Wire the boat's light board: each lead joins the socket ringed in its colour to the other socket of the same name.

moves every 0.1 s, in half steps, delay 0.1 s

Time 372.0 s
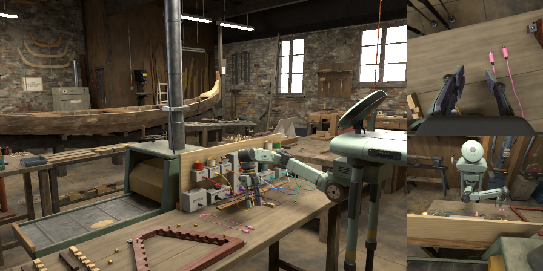C509 R556647615514597481417500444045e609609690

R468552457500474503500
R483536480498488501500
R492520497498496501500
hold
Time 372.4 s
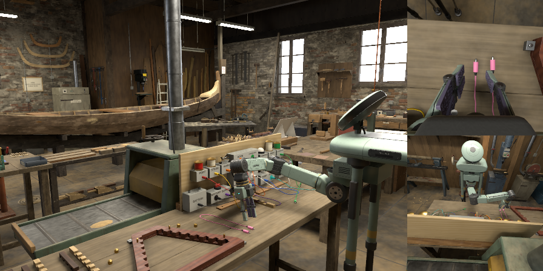C509 R549657605517597484431500427045e599615680

hold
hold
R500500500
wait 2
R500514500500502500485
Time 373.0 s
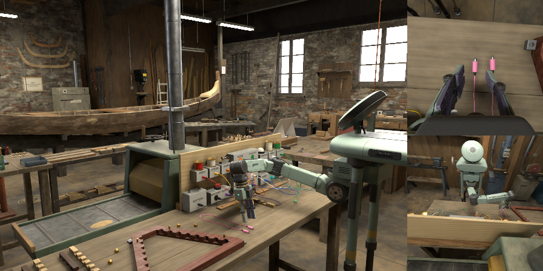C509 R549658605517597484431500427045e599615680

R501530502500504500500
R501542502500504500500
R500540500500504500500e502512506
R502530499
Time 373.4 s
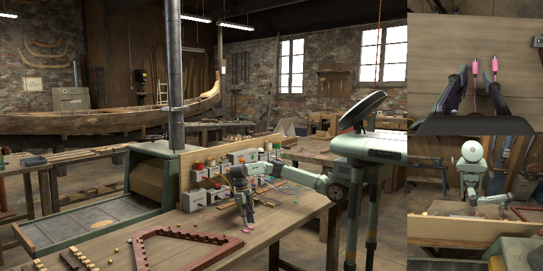C509 R549664605517597484430500429030e599618681

R500518500
hold
hold
R498504501500500500478
hold
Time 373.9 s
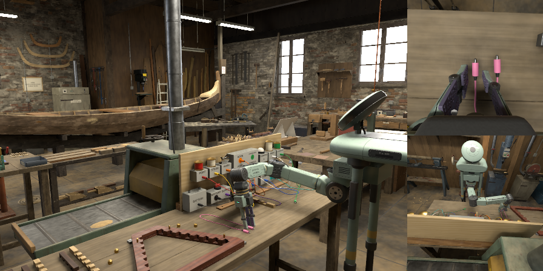C509 R549667605517597484429500429030e599619682

hold
hold
hold
hold
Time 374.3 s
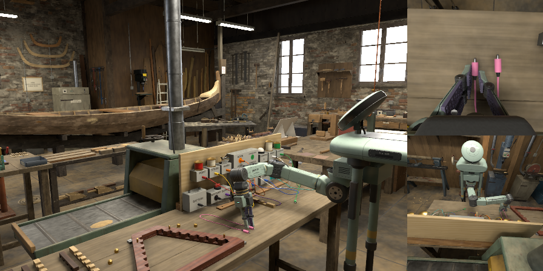C509 R549667605517597484429500430013e599619682

hold
R499502498498500501495
hold
hold
hold
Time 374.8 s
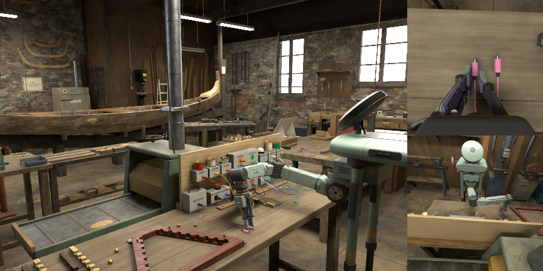C509 R549667605516597483429500430013e599619682

hold
R508476503
R519450510
R539438524e529466525
R556442534
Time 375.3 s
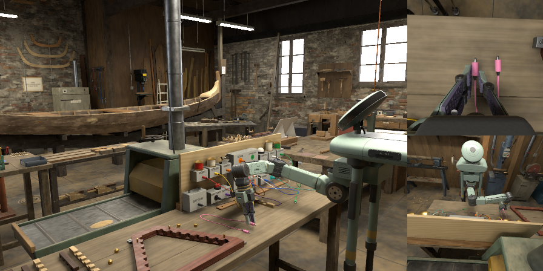C509 R552661607516597483429499430013e601618683

R568446542
R573448545
R577448547e559478544
R577448547e564472540
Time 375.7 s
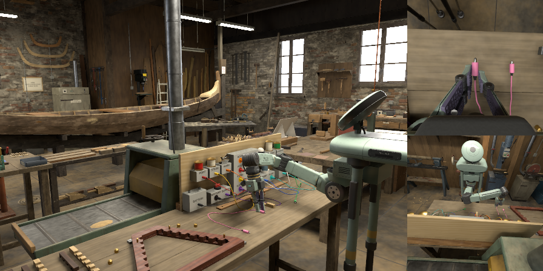C509 R566649616515597483429499430013e611613692

R577446547
R573444545
R561444537
R546448532e541478514
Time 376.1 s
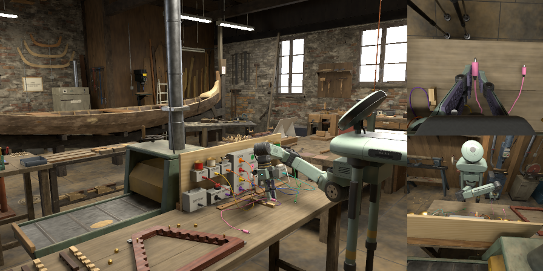C509 R582638625515597483429499430013e625608701

R530464535502510499500
R516480539502522499500
R510486557500542497500
R507484573499560498500e587490528
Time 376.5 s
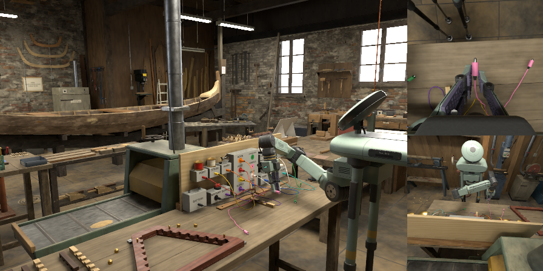C509 R587631633514597482422500438013e635605705

R508482583500574500500e604484526
R509482584500580500500e608480518
R508482586502582499500e604480510
R508482586502580499500e596480501
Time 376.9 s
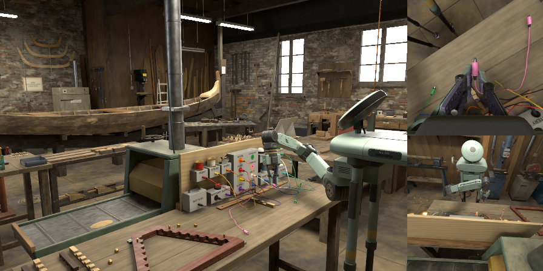C509 R589627652501597476400500495013e660602710

R508482586500580500500e595478494
R509482587501582502500e590476488
R509482584500580500500e581474483
R509482587500582500500e575470477
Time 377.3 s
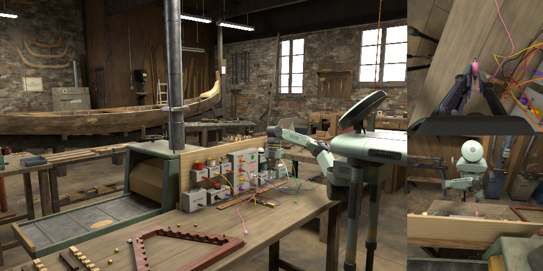C509 R591623670488597480414500551013e679597708

R509482587500582500500e555490487
R509482587502580499500e542496490
R508484586502580499500
R509482587502580499500e528492489
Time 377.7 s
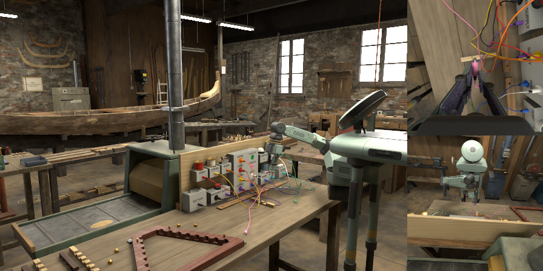C509 R593620689479597489457501590013e689594705

R509480587501582502500e522490489
R509484587501580502500e513492491
R507488591503582500500e505490493
R502496594502580499500e495490497
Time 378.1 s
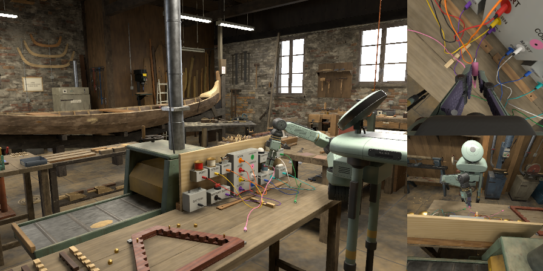C509 R595616708476597504515500599013e692593703

R489514597500582500500e477502507
R475532593501576502500e465506512
R466546577503562500500e459514517
R465548557503546500500e456526522
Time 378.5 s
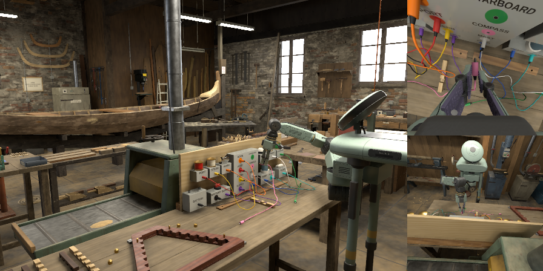C509 R592620725481597514561500580013e688593704

R471538533503526500500e466528519
R482524518501512502500
R490512506
R496504501500500500500
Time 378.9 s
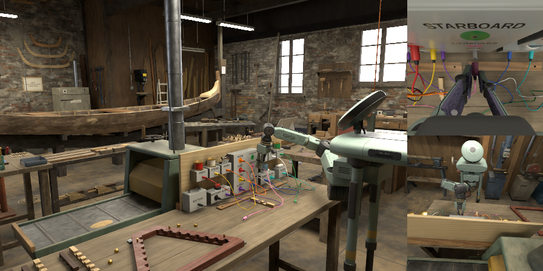C509 R587627732484597518574500567013e681598708

hold
hold
hold
hold
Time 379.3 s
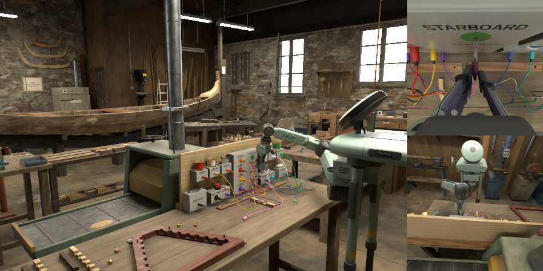C509 R587627732484597518574500568013e681598708

hold
hold
hold
R498500504
R494500508500498500500
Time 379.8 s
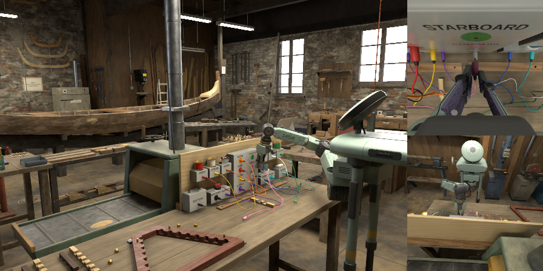C509 R587627732484597518574500568013e681598708

R488502513
R486502517498498501500
R487500516498498501500
R488500513500498500500
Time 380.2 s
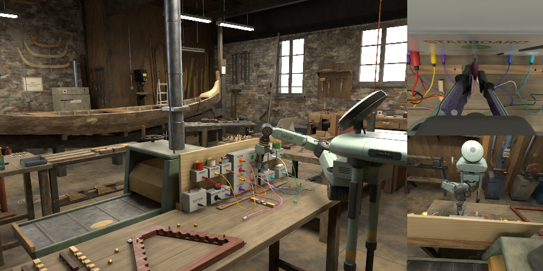C509 R585627734484597517573500569013e678599709

R489500512
R490500513501500502500
R490500516504500505500
R487502519507500505500
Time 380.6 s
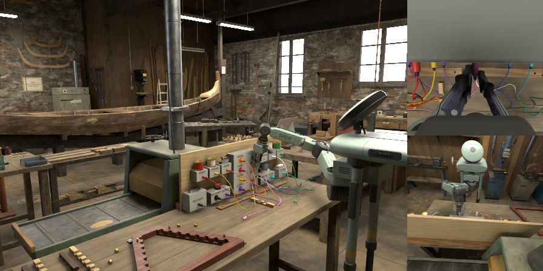C509 R583627737484597517572500569013e676599709

R487502522507502505500
R489504520e497496500
R490504519504502505500
R492504515
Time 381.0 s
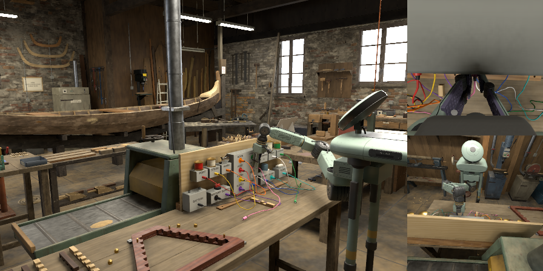C509 R581627738482597518572500570013e675599709

R497502508503502500500
R501502502500502497500
R503500500499502498500
hold
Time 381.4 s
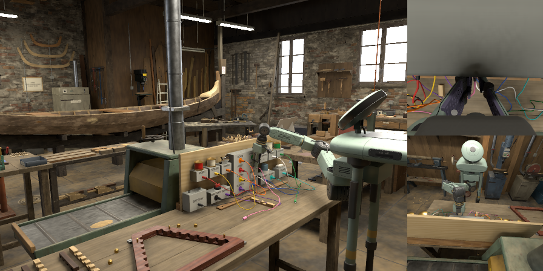C509 R581627738483597517572500570013e675599709

hold
R501500502499502498510
R501500502499500498506
hold
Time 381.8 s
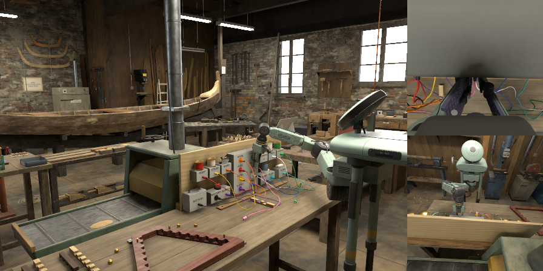C509 R581627738483597517572501569014e674599709

hold
R502498499500502500526
R502482496
R509466489500500500500
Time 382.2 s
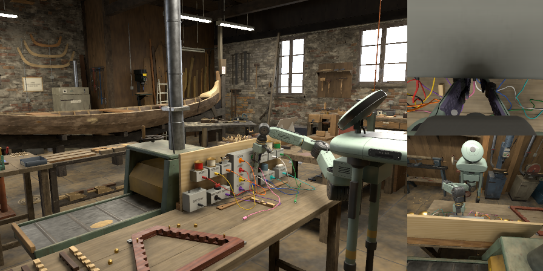C509 R581627738483597517572501569022e674598709

R526462469500496500500
R546472447500490500500e552484487
R561488418500480500500e573496487
R562504394500468500500e576512490
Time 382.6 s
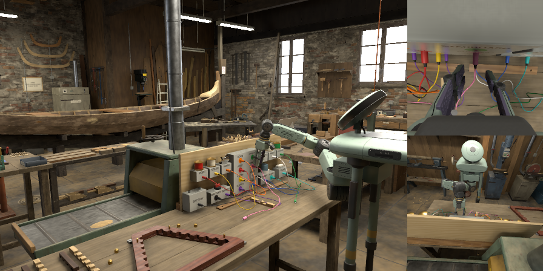C509 R588620731482597516569500572045e684596707

R542518368499456498500e558522497
R515526361499450498500e522522504
R483532364499448498500e486520512
R459536376497446497500e455518518
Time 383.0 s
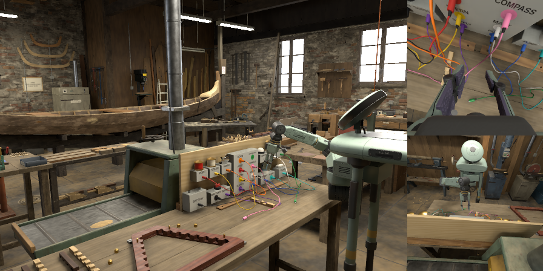C509 R595623707479597512547499588045e691599706

R443536391497446497500e430516520
R434536399497448500500e419516520
R430536397497446500500e408516516
R431534398497446500500e403516510
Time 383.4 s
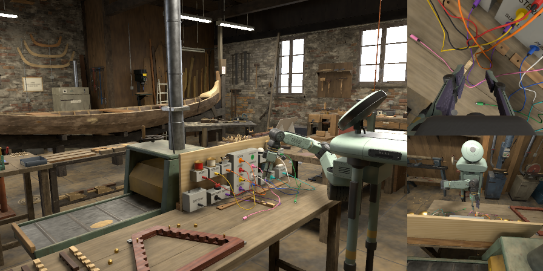C509 R583631681477597502506499600045e674602711

R431536398498446501500e398518504
R431536398498446501500e395518498
R432534400498448501500e394518491
R435534403498448501500e392520482
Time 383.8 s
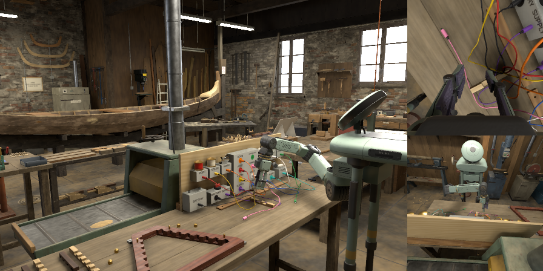C509 R569639659479597492467500594045e652606710

R435542403500448500500e394524478
R437552409500452500500e400528473
R446560422498460501500e418534476
R460562445500470503500e442534482
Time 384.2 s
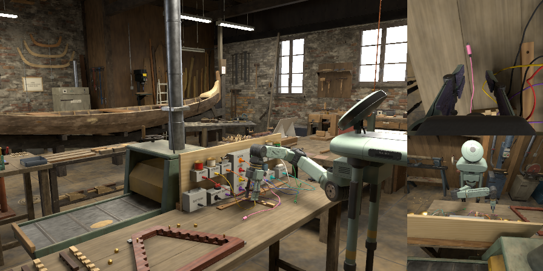C509 R557647641483598486439501579045e635609706

R478546469500482503500
R491530487
R497514497
hold
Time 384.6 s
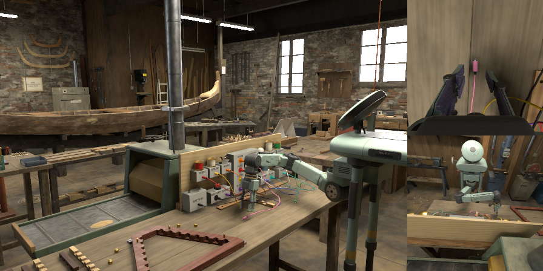C509 R551657633484597483427500569045e626615703

hold
hold
hold
R501514502500500500485
R501530502
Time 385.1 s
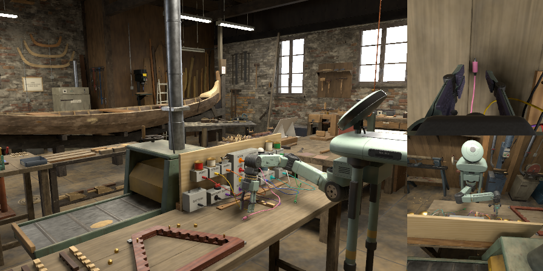C509 R551658633484597483428500569044e626616704

R501540502
R500542500
R500530500e503510503
R500518500
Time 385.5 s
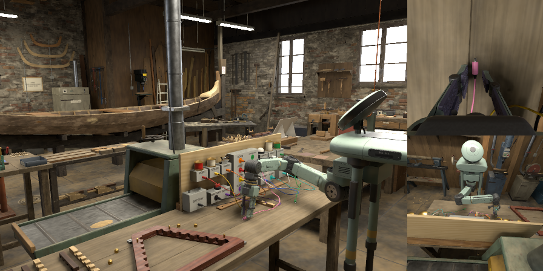C509 R551666633484597483428500569030e626619704

R500506500
R500502500
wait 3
R500502500500500500478
hold
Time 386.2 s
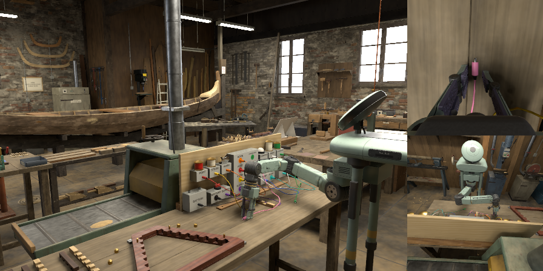C509 R551667633484597483428500569030e626620705

hold
hold
hold
hold
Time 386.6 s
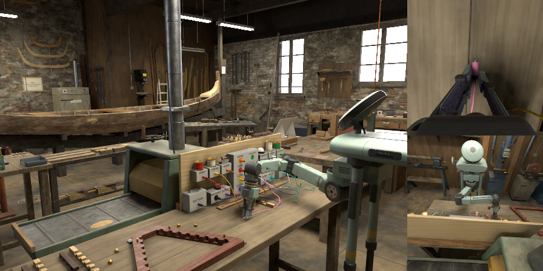C509 R551667633484597483428500569013e627620705

hold
hold
R508472503
R521444509
